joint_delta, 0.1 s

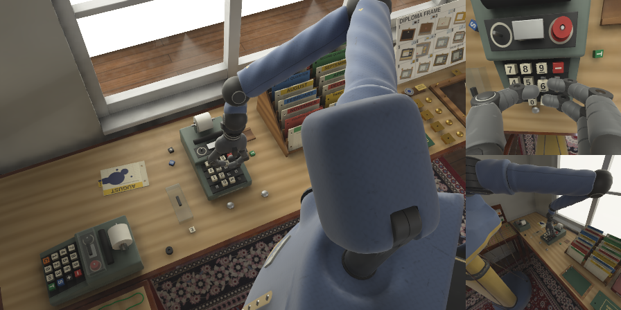R joints 68 80 -107 120 -53 -21 -101, 460 -497 97, 5 5 -100, -72 -69 -7, 8, tips 0 -18 159, 15 15 161, -15 8 159. Torso joints 906. Base. Camera 140 210 1357, 21 -50 -84, -90 -44 3

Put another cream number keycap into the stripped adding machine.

R497497499496504499499492t500504498i500494497m500500500 B500500500
